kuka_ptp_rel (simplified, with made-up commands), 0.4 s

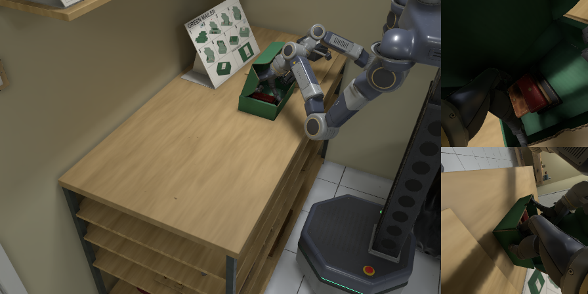R joints 59 30 -64 99 66 -80 -93, 474 -140 864, 50 11 -86, -17 99 3, 4, tips 14 37 124, 20 57 126, 4 55 125, -13 53 122, -27 52 109. L joints -7 34 -33 89 -10 -95 31, 519 36 876, -3 19 -98, -100 2 3, 95, tips 8 35 109, 15 -106 124, 6 -44 75, -10 -40 66, -21 -39 60. Torso joints 567. Base. Camera 68 1361 1762, 33 -70 -64, -90 -43 0

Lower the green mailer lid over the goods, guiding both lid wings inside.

R: PTP_REL {A1 -0.20, A2 0.18, A3 0.09, A4 -0.18, A5 0.10, A6 0.05, A7 0.07}
R: GRIP(0.0)
L: PTP_REL {A1 0.27, A2 -1.58, A3 -0.37, A4 -0.30, A5 -0.79, A6 1.53, A7 0.55}
L: GRIP(80.4)
L: SET_thumb({thumb_x 5.3, thumb_y -16.8, thumb_z 2.2})
